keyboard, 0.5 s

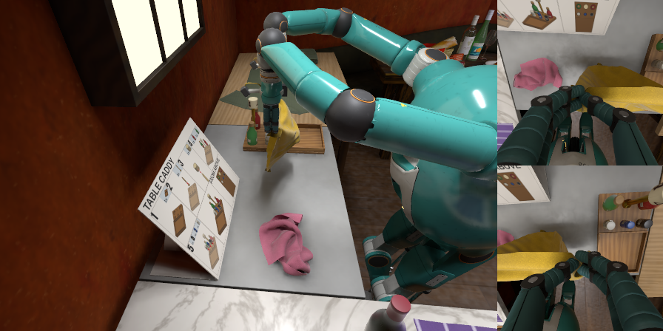R 76 428 936, 1 100 -1, 12 1 99, 0, tips 0 -10 145, 12 1 146, -12 2 146. L 51 426 731, 2 100 0, 12 -1 99, 0, tips 0 7 145, 12 -2 146, -12 -3 146. Base. Camera 711, -2 61 79, 100 4 0

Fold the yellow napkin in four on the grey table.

R> d56 f81 s8 L> d58 f81 s4
